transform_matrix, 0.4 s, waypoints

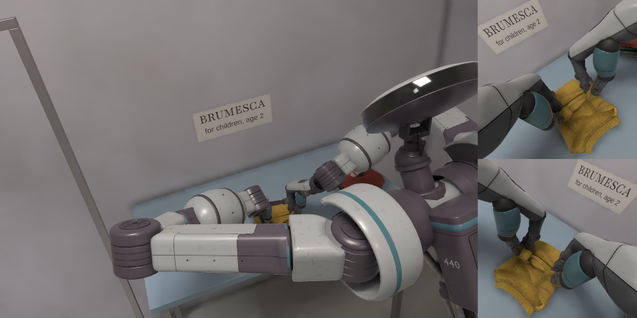R 602 51 66, 6 15 -99, 99 13 8, 0, tips 22 47 154, 30 66 156, 6 63 153. L 610 166 66, 3 -15 -99, -95 30 -7, 0, tips 22 -48 154, 32 -66 155, 7 -65 154. Base. Camera -385 609 1030, 80 -30 -53, -42 -90 -13
right matrix: -0.143 0.988 0.062 0.602 0.979 0.133 0.154 0.051 0.144 0.083 -0.986 0.066; gripper: 0.000; thumb: 0.022 0.047 0.154; index: 0.030 0.066 0.156; middle: 0.006 0.063 0.153
left matrix: -0.307 -0.951 0.032 0.610 -0.943 0.299 -0.146 0.166 0.129 -0.074 -0.989 0.066; gripper: 0.000; thumb: 0.022 -0.048 0.154; index: 0.032 -0.066 0.155; middle: 0.007 -0.065 0.154
base: 0.000 0.000 0.000

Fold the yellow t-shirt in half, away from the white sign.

right matrix: -0.139 0.990 0.028 0.599 0.980 0.133 0.148 0.051 0.143 0.048 -0.989 0.066; thumb: 0.024 0.062 0.146; index: 0.029 0.058 0.151; middle: 0.006 0.068 0.152
left matrix: -0.302 -0.953 -0.002 0.608 -0.944 0.300 -0.138 0.165 0.132 -0.040 -0.990 0.066; thumb: 0.024 -0.062 0.146; index: 0.030 -0.060 0.151; middle: 0.006 -0.068 0.152
